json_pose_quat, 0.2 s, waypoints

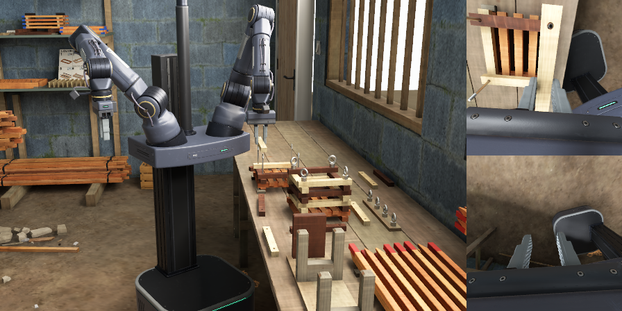R 240 -467 282, 0 0 -100, -99 16 0, 38. L 303 151 183, 0 0 -100, -50 -86 0, 21. Base. Camera 1863 -1065 670, -79 55 -27, 57 82 -1
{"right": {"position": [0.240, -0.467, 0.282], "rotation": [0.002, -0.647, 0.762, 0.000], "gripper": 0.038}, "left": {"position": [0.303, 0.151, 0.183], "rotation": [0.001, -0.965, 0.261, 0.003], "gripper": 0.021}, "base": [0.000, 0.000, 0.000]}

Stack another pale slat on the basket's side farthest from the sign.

{"right": {"position": [0.240, -0.467, 0.283]}, "left": {"position": [0.303, 0.148, 0.175], "rotation": [0.000, -0.965, 0.261, 0.002], "gripper": 0.000}}
